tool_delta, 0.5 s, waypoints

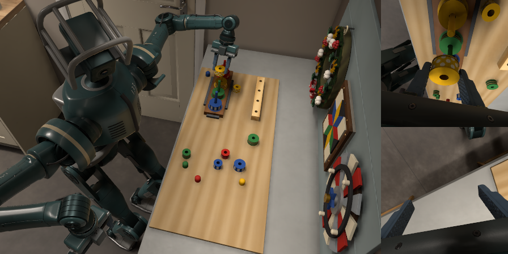R -257 881 300, 0 100 0, 47 0 88, 110. L 139 949 1106, -17 92 -34, 90 0 -43, 46. Base. Camera 1121, 0 78 63, 100 0 0

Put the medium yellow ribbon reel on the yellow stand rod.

R500500500 L546497491500501500490
